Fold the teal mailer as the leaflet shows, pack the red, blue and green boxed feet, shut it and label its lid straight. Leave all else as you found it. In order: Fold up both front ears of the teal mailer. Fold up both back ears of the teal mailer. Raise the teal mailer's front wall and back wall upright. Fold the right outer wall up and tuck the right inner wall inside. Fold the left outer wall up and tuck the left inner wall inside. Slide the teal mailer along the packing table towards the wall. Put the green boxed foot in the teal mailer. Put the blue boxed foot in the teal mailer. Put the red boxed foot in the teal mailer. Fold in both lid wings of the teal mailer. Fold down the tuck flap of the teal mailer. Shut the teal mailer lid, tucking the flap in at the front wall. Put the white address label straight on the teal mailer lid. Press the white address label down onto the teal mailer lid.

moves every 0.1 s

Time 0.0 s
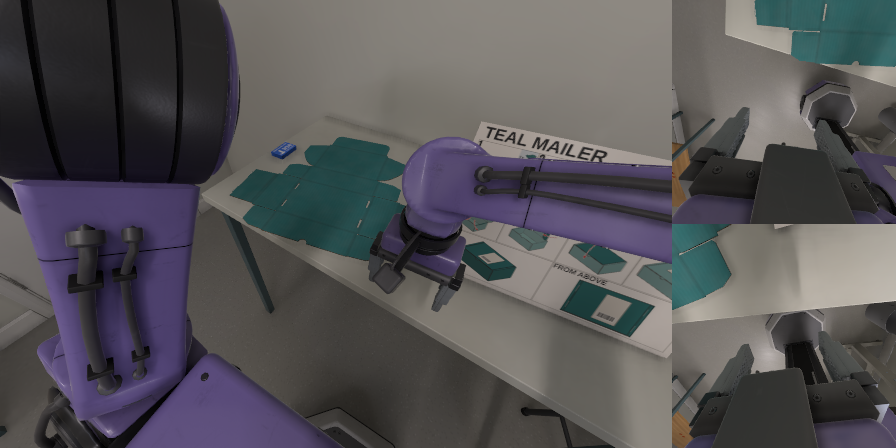C547 R526597305500600500587500451094e572515240 L426571353500600500587500451094e474512284 E530547

hold
R500498500 L500498500
R500494500e500495500 L500494500e500495500
R500488500e500488500 L500489500e500488500
R500482500e500481500 L500482500e500481500
R500476500e500476500 L500476499e500476500
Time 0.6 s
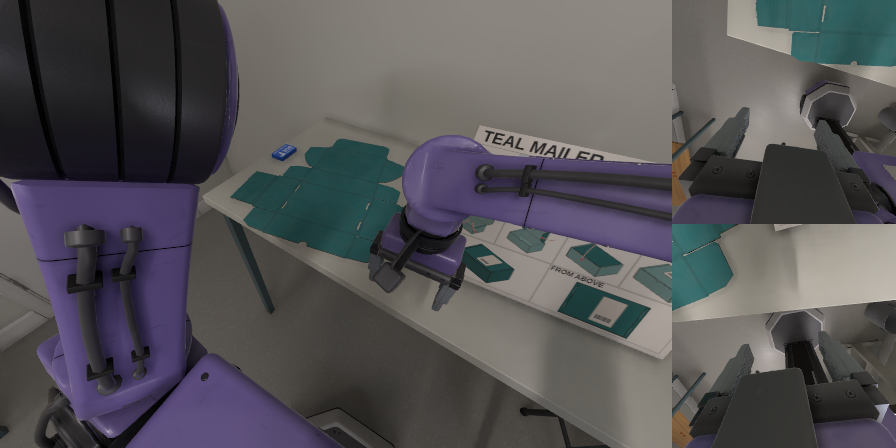C547 R526597305500600500587500451094e572515240 L426570353500600500587500451094e474512284 E530547

R500470500e500473499 L500469500e499473499
R500467500e500471498 L500466500e499472499
R500468500e500471498 L500468500e499471499
R500470499e500471499 L500471500e500472500
R500472500e500472500 L500472500e500472500
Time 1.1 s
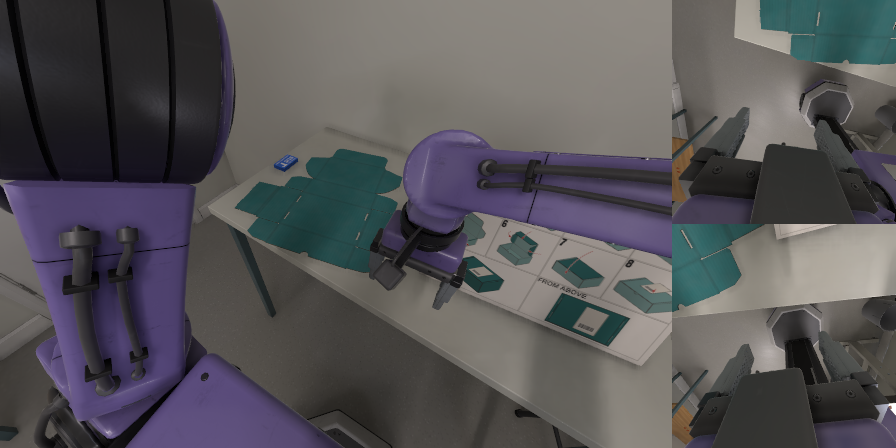C547 R526595305500600500587500451094e572515239 L426569353500600500587500451094e473512284 E530547

R500472500e500472500 L500472500e500472500
R500473500e500472500 L500472500e500472500
R500472500e500472500 L500472500e500472500
R500471500e500472500 L500471500e500472500
R500472500e500472500 L500473500e500472500
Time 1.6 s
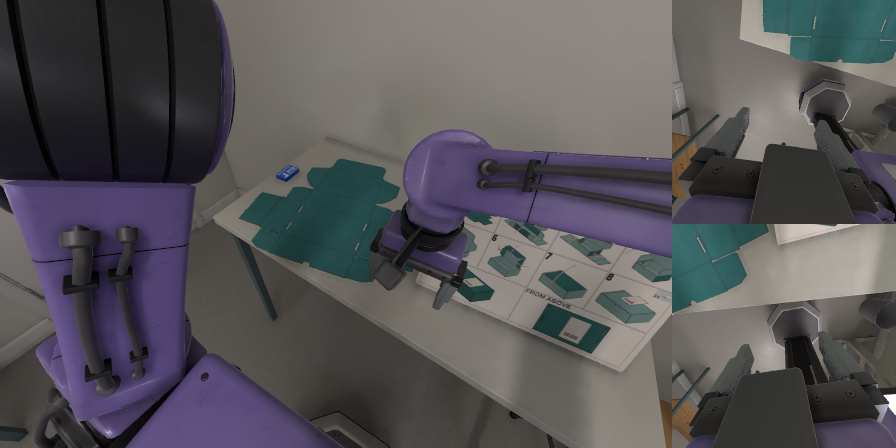C547 R526595305500600500587500451094e572515239 L426569353500600500587500451094e473512284 E530547

R500472500e500472500 L500472500e500472500
R500472500e500472500 L500472499e500472500
R500472499e500472500 L500472499e500472500
R500473499e500472500 L500473500e500472500
R501473499e500472500 L500473500e500472500
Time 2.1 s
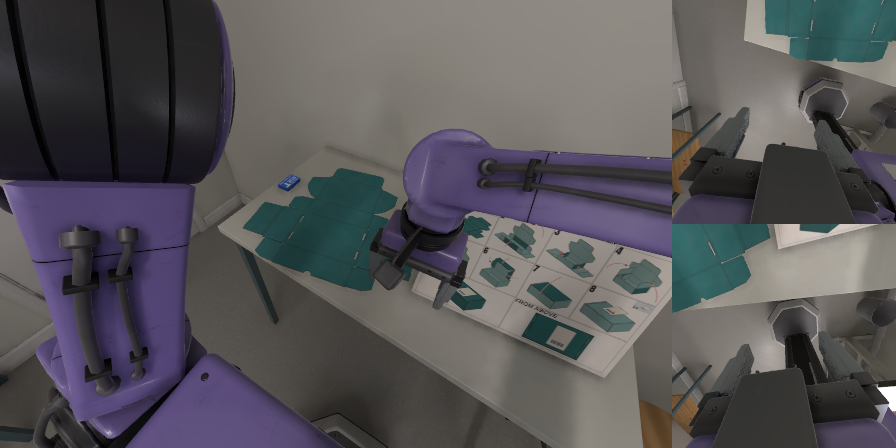C547 R526595305500600500587500451094e572515239 L426569353500600500587500451094e473511284 E530547

R501473500e500472500 L500473500e500472500
R500472500e500472500 L500472500e500472500
R500472500e500472500 L500472500e500472500
R500474500e500473501 L500474500e501472500
R500479500e500474503 L500478500e502473501
